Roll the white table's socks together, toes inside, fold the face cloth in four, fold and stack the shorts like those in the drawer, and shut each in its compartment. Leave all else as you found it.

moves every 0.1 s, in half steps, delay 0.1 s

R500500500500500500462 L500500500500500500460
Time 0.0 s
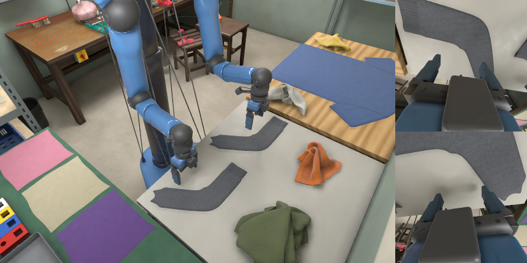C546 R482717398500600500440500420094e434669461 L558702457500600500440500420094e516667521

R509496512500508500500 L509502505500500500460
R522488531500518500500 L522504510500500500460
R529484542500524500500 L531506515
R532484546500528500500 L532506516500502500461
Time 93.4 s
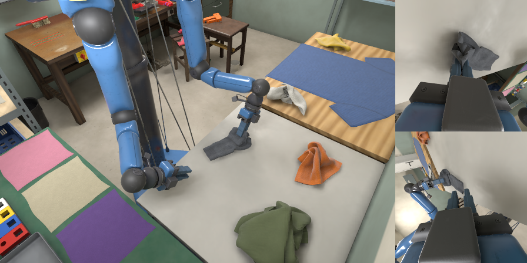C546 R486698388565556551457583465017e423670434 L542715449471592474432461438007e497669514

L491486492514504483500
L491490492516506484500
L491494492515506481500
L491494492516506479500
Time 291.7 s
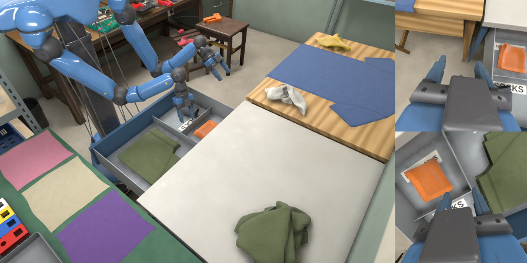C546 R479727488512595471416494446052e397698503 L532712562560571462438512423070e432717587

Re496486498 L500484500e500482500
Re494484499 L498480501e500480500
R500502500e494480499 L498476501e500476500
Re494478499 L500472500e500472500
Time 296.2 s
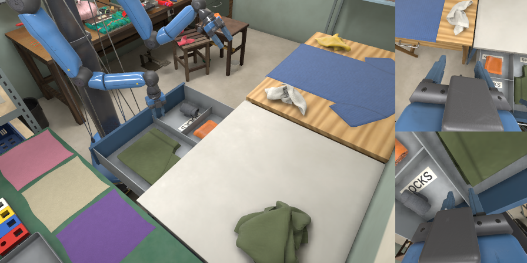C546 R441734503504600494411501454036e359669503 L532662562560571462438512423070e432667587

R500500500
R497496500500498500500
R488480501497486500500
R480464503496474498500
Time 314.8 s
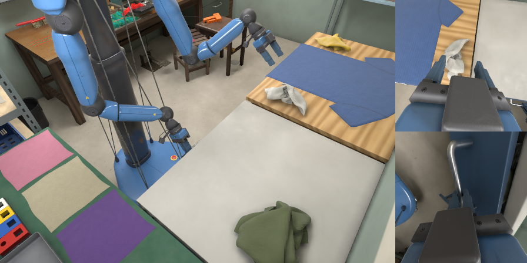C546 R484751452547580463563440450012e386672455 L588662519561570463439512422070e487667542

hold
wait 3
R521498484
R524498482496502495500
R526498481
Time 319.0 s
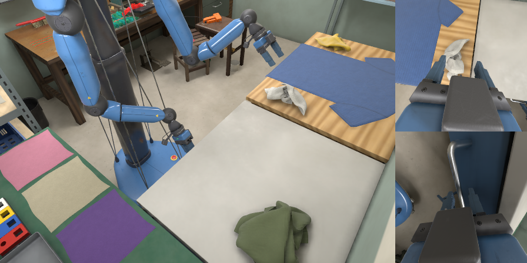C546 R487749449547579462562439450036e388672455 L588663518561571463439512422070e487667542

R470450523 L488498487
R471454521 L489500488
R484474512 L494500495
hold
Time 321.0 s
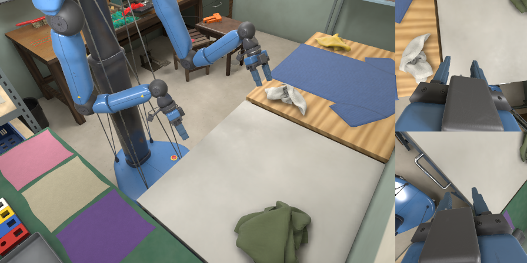C546 R480703436540586467528455416050e378671456 L568670483537581455419505442050e485667533

R511472452514526492500 L477512452504510505500
R511472452512526493500 L477512452504510505500
R513472450512524493500 L479512451504512505500
R511472452512524493500 L479514451505512506500
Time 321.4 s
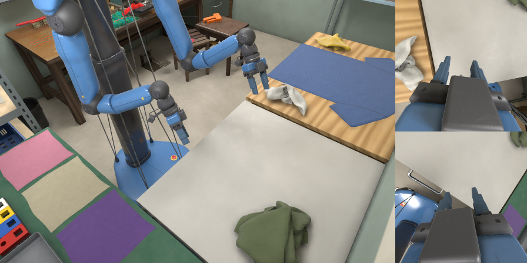C546 R483697425539587469509463407050e385672458 L563673472530584455414503449050e485667529

R511470452512524493500 L477514452505510506500
R513470450512526493500 L477512452505510504500
R511472452512526493500 L477512452505510504500
R511472452512524493500 L475512454504510505500
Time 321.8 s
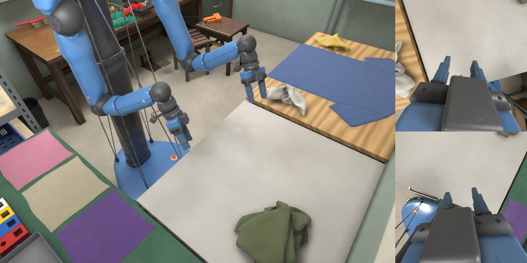C546 R486691414538588471489473404050e394672456 L558677462523587456410502456050e486665525

R513474450512524493500 L474512452504510505500
R515482446512526493500 L473514443505510504500
R520490443512526496500 L471518437505510504500
R523494440513526498500 L468518434505512504500
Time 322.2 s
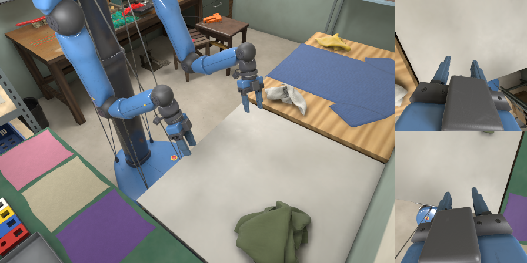C546 R489686403536589472469484406050e403671451 L552680450517589458407500463050e487664520

R522494439514526499500 L467516432506512501500
R523494440513524498500 L468516434506512501500
R523494440512524499500 L468516434507512502500
R521494442512526499500 L468516434507510502500
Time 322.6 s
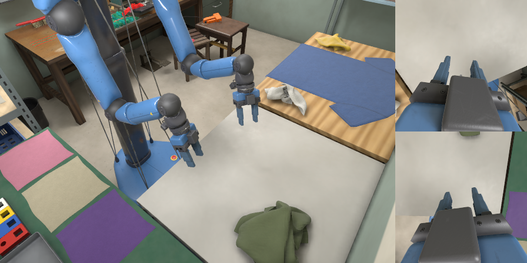C546 R495685389533591475451494413050e414668443 L545684435512591461404500472050e487661512

R521494447512524499500 L470514440504510502500
R513496468509514498500 L481508464503506500500
R503498490502504499500
R498498501 L498498501
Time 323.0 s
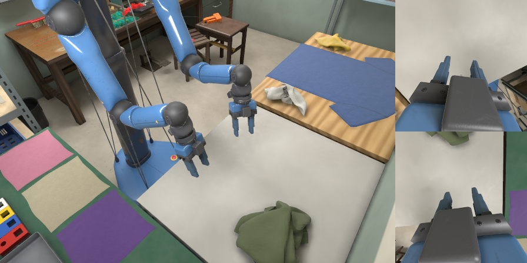C546 R498684379530593478440501420050e422664435 L540687424509593464403501477050e488658505

hold
hold
hold
L502500499
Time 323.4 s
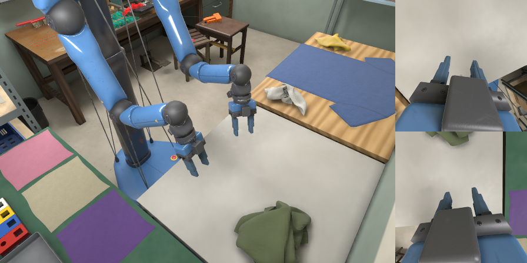C546 R498684380530593477440500420050e422664435 L540686424509593464403500477050e488658504

R500502500 L502500499
hold
hold
hold
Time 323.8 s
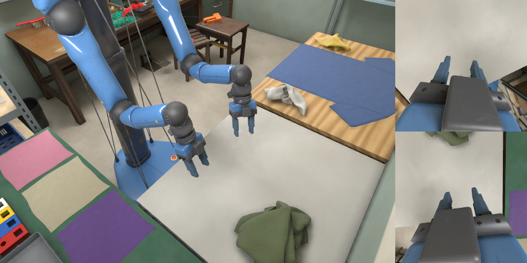C546 R498684380530593477440500420050e422665435 L541687424509593464403500477050e488658504

B501500500
B505500500
B511500500
B517500500
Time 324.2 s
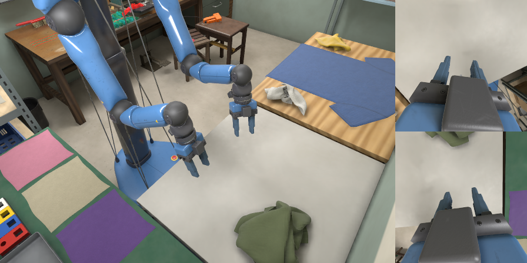C546 R499684379530593477440500420050e423665435 L541686423509593464403501477050e488658504

B522500500
B525500500
B528500500
B530500500
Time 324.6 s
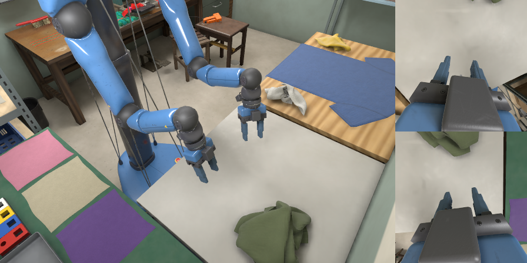C546 R507684373530593477440500420050e430665429 L550687417509593464403500477050e496658499

B532500501
B532500501
R502500499 B531500500
B529500500
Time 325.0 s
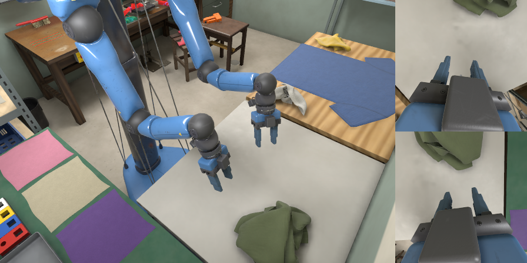C546 R519684365530593477440500420050e441665421 L561687409509593464403500477050e507658490

B526500500
B522500500
B518500500
B513500500
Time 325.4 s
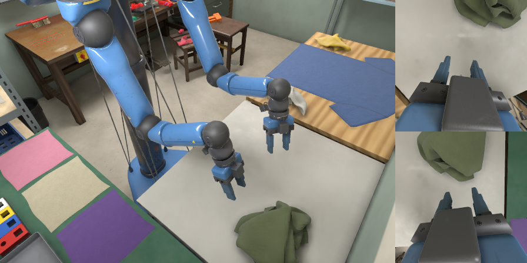C546 R528685358530593478440500420050e451664414 L571687402509593464403500477050e516658483

B507500500
hold
hold
R496494491498500497480 L486494485496486501484
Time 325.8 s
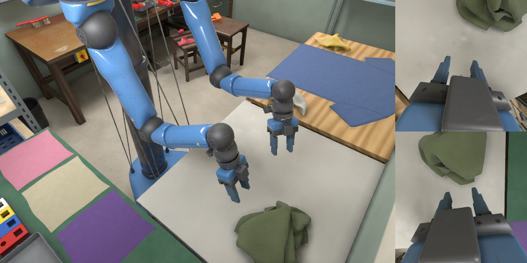C546 R530685356530593478440500420050e454664411 L573687401509593464403500477050e519657481

R495494476496500495500 L481492467491474502500
R496496471496500495500 L480492460491470502500
R497496470496500495500 L479492458491468502500
R496496471496500495500 L479492458490468500500
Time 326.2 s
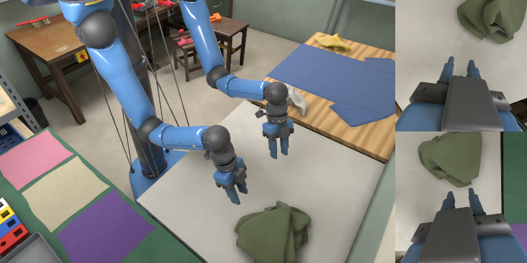C546 R529683352533591475440500420030e453664410 L569685394515591461409497459034e517658479

R495494474495500494500 L480492463490470500500
R495494474495500494500 L478490464491470502500
R495494474496500495500 L477490462490470503500
R495494474496500495500 L477492462488470501500
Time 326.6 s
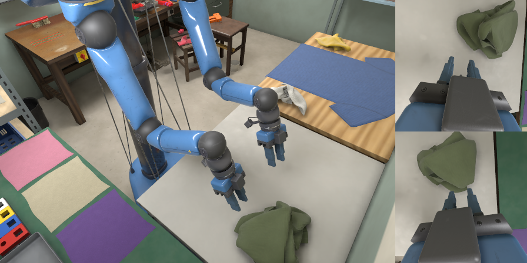C546 R528682345537589473440500420030e452664409 L564683385524588459421493439034e513657476

R497494472496500495500 L480492463490468500500
R497494472496500495500 L480490463491468502500
R494494472494500495500 L480490463491470502500
R494494472494502495500 L478492464491470502500
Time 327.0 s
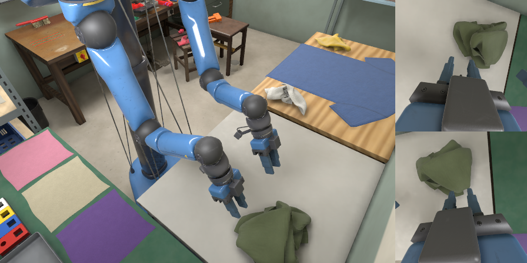C546 R528681339540587470440500420030e452664407 L559682377533585460438487422034e510655471

R497494475496502495500 L479492465490472500500
R499496486 L487494480493482500500
R499498496
hold
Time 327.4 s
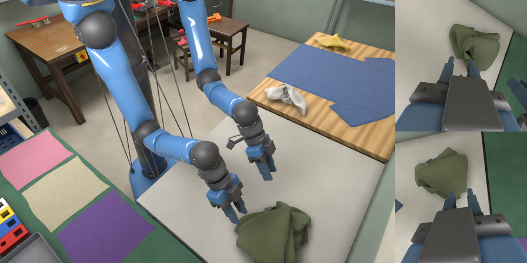C546 R527681335542585468439500420030e451664405 L556680371540583461452482414034e507653466

hold
hold
hold
R498504501 L499504498
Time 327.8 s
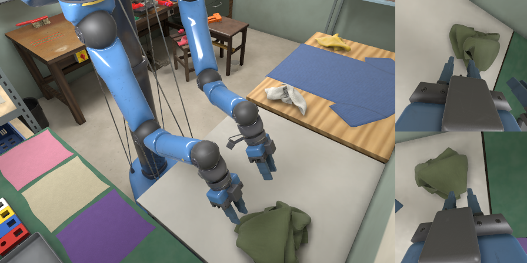C546 R527680335542585468439500420030e451664405 L556680371539583461452482414034e507653466

R500516500e498516501 L499514498e500514500
R500530500e500532500 L498530501e500532500
R500542500e498542501 L501544502e500542500
R500550500e497544502 L500552500e498542501
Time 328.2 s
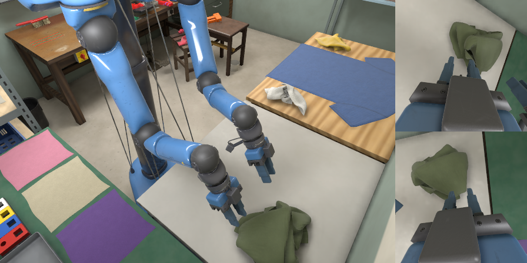C546 R527686335542585468439500420030e451667405 L556686371539583461452482414034e507656467

R500546500e497542502 L500546500e500540500
R500540500e498540501 L498540501e500540500
R500536500e500540500 L500536500e502538499
R500536500e500540500 L500536500e502538499
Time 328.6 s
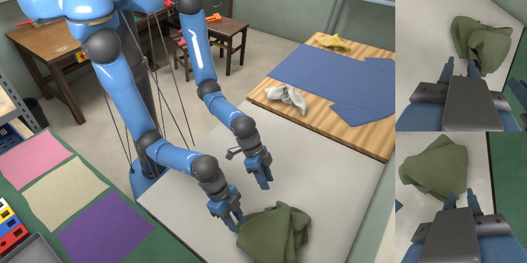C546 R527696335542585468439500420030e451676406 L556696371539583461452482414034e507665467

R500536500e500540500 L500536500e500538500
R500536500e500540500 L500538500e500540500
R500530500e502540499 L498530501e500538497
R500516500e503528498 L498516501e500528497
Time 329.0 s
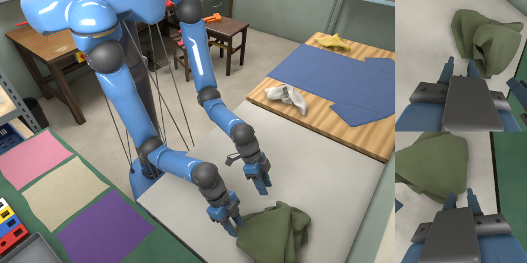C546 R527704335542585468439500420030e451685406 L556704371539583461452482414034e507674467

hold
L500498500
hold
hold
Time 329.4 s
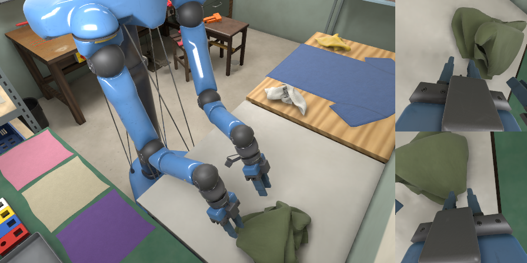C546 R527705334542585468439500421030e451689405 L556705371539583461452482414034e507678466

R500502500 L502502499501498502495
R505508496502500499500 L505508494504490502500
R510516493506502498500 L509514488506482505500
R510518490506504498500 L508518484508478507500
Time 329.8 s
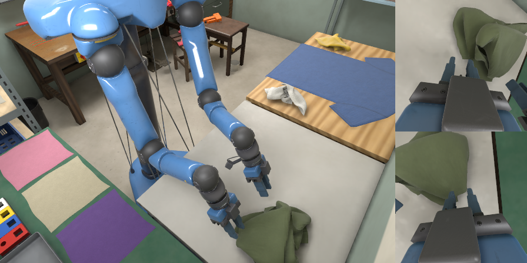C546 R528707334542585469439501421030e451688405 L557707370540585465457483411029e507676465

R512518489506504498500 L508518484508476507500
R513518490506502498500 L508518484508476507500
R511516492505502496500 L511518484506476508500
R511516492506504498500 L509516486506476508500
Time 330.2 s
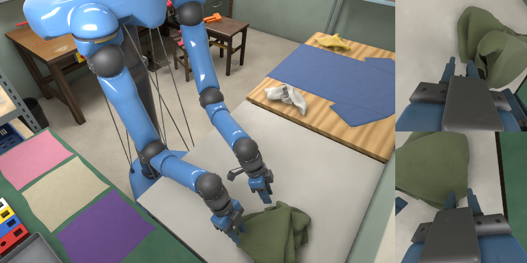C546 R531711332543586472437506422030e453687403 L559711366540589477475487404029e509668456

R511518492506504498500 L509516486508478507500
R511524492 L506524488505488504500
R508532491 L504532492
R508534494 L502536493
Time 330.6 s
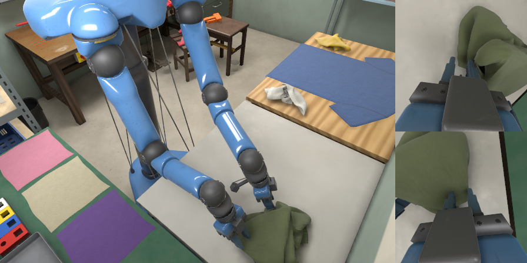C546 R533716330543586474436509424030e454686401 L561716363539591486488490401029e512656447

R506532495 L504530492
R503520498 L502520496
L502506499
hold
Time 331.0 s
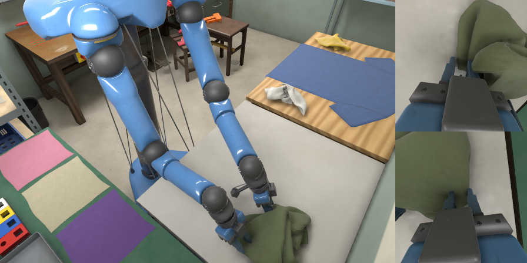C546 R534722329544586474436509424030e454686401 L561722362539591486487490401029e513651444

hold
hold
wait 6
R502502499 L500502500
hold
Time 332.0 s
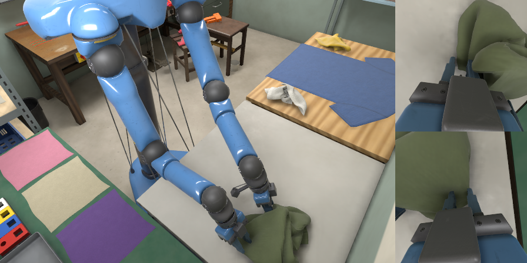C546 R534721329544586474436509424030e454686401 L561721362539591486487490401029e513651444

R500502500 L500502500
hold
R500504500 L500502500
L499502498
hold
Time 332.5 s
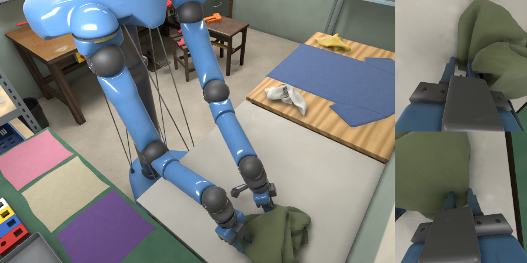C546 R534722329544586473436509424030e454686401 L561722362539591486487490401029e513651444

L500502500
hold
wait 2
R500502500500500500490 L500500500500500500471
R500502500500500500490
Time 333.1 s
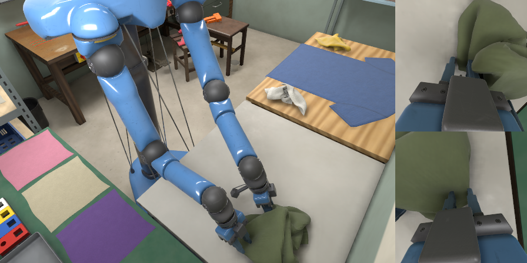C546 R534722329544586473436509424030e454686401 L561722362539591486487490401029e513650444

R500504500501500502490
R500504500501500502490
R500504500500500500490
R500504500500500500491
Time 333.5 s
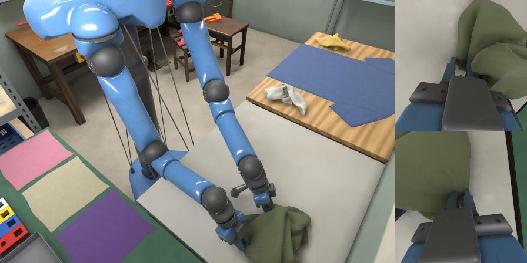C546 R534722329543586474436509424018e454686401 L561722362539591486487490401020e513651444

R500504500500500500495
L500504500
hold
R500504500 L500506500
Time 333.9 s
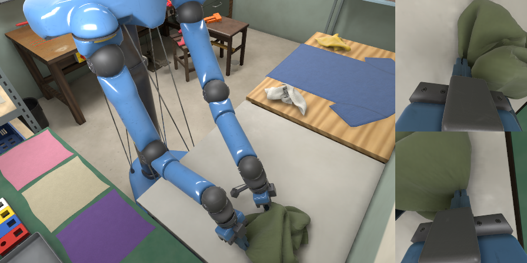C546 R534722329544586473436509424004e454686401 L561722362539591485487490401002e513650444

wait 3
L500504500
hold
hold
R501506502 L500506500
hold
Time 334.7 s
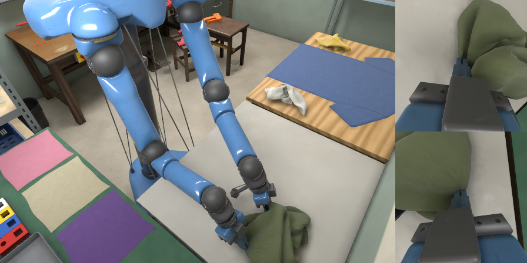C546 R534722329544586473436509424004e454686401 L561722362540591486487490401002e513650444

R500504500
hold
R502506499
hold
L501504502
R500504500
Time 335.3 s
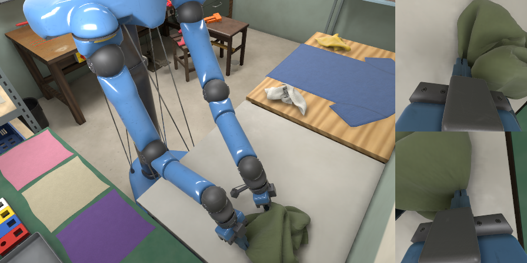C546 R534722329544586473436509424004e454686401 L561722362540591485487490401002e513650444

L500506500
hold
hold
R502506499
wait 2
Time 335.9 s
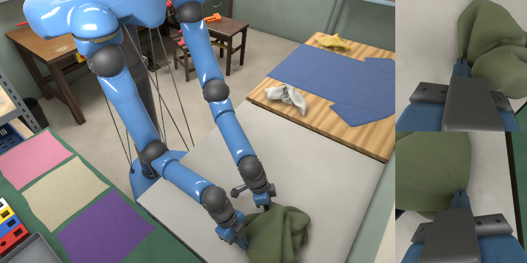C546 R534722329544586473436509424004e454686401 L561722362540591485487490401002e513650444

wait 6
L500508500
hold
L501506502
hold
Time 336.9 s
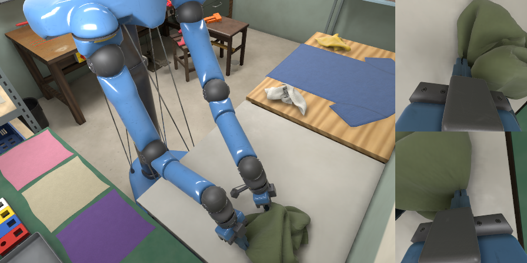C546 R534722329544586473436509424004e454686401 L561722362540591485487490401002e513649443

hold
hold
L500508500
hold
hold
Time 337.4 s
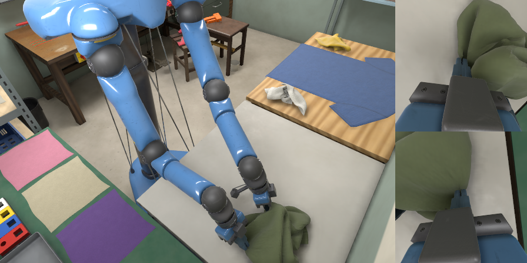C546 R534722329544586473436509424004e454686401 L561722361540591485487490401002e514649443

L500506503
hold
L500508500
hold
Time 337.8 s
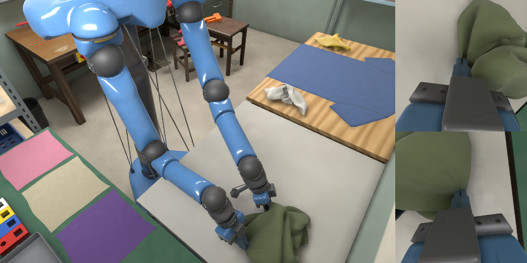C546 R534722329544586473436509424004e454686401 L561722362540591485487489401002e513650444

hold
L501506502
hold
hold
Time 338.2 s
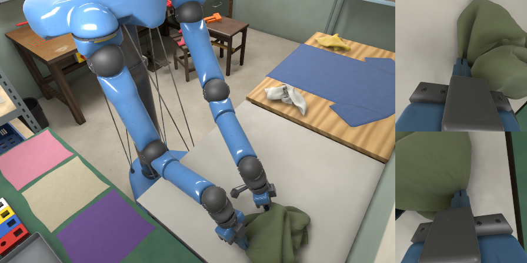C546 R534722329544586473436509424004e454686401 L561722361540591485487490401002e514649443

L498508501
hold
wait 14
R500486500 L502488509
R497466500501500502500 L504470515500498503500
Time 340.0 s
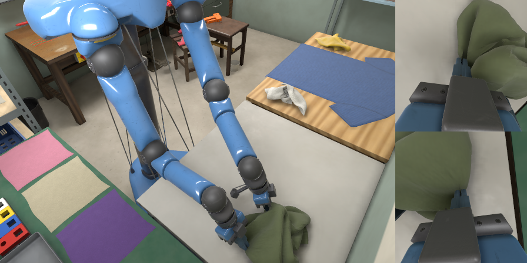C546 R534722329544586473436509424003e454686401 L561722362540591486487490401002e513649443

R497454500 L505456516
R497454502 L503452518500500500500
R498454507499498498500 L508454524501506494500
R500454507495498496500 L513454528501510492500
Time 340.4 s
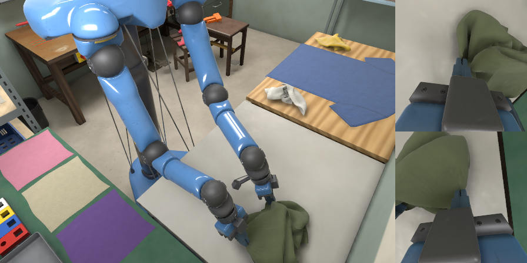C546 R533712329543586474436509424003e455685400 L562712365539591485487489401002e513658449

R500454507493498498500 L515456531500512490500
R502454509493498498500 L515456531499512488500
R502454509494498495500 L515458531500512487500
R500456510494496495500 L515456531502512489500
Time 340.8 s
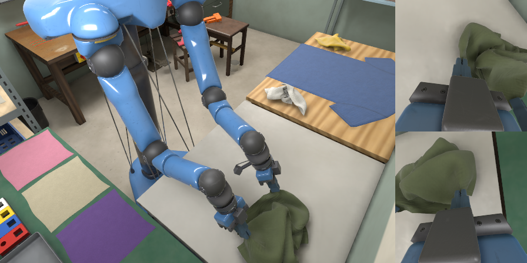C546 R534702331546584470437507422003e455685400 L565703372545587481477490403002e512667456

R500456510494496495500 L514456532502512489500
R502456509493498498500 L515456531500512487500
R502456509493498498500 L515456531499512488500
R502454509494498495500 L517454532500512490500
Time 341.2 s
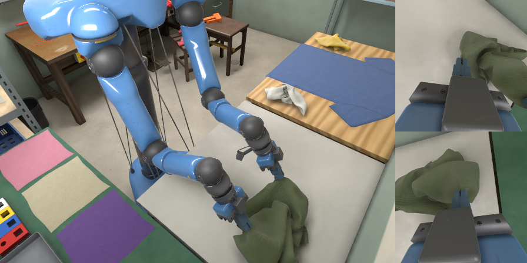C546 R534692333549581467439504421003e456685401 L569693379550583477467493406002e511672461

R501454512494500495500 L517454532500512490500
R502454513495500496500 L517456532498514491500
R502454516495500496500 L515456531498514491500
R504454515495500496500 L517456532498512491500
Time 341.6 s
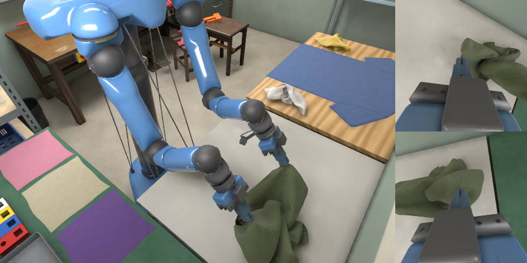C546 R534682335552577464440503420003e457685401 L572683386553579470457495410002e512676466

R504456515495500496500 L517454532498512491500
R504456515495500496500 L517454532498512491500
R502456516495500496500 L517456532498512491500
R503454518495500496500 L517456532498514491500
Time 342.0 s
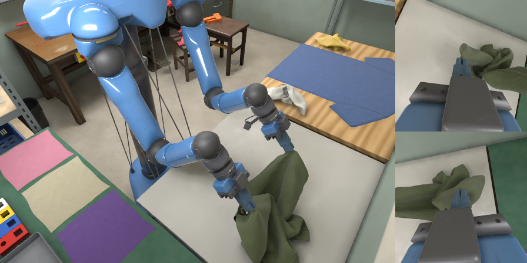C546 R535672339554574461440501420003e459684401 L576673393555575464448497414002e514678470

R505454516495500496500 L517454532498514491500
R504456515495500496500 L514458532498512491500
R502474509498500497500 L509474518
L504492505499502498500
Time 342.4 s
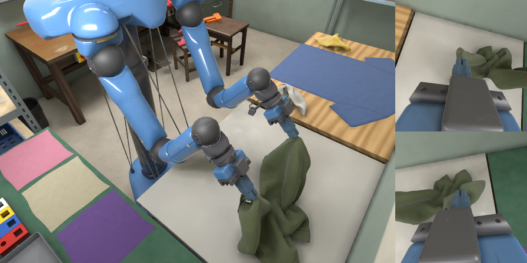C546 R536663342556571458440500420003e463682400 L579664400556571458440500420002e517679473

L500498500
hold
hold
hold
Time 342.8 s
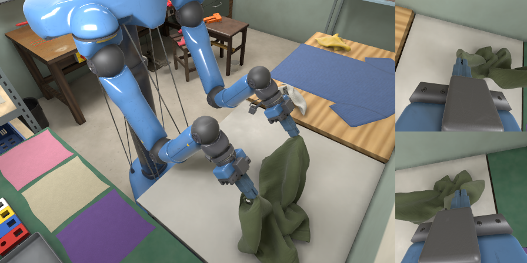C546 R536663342556571458440501420003e463682400 L579663400556571458440500420002e517679473

R500498503
hold
hold
R498498501
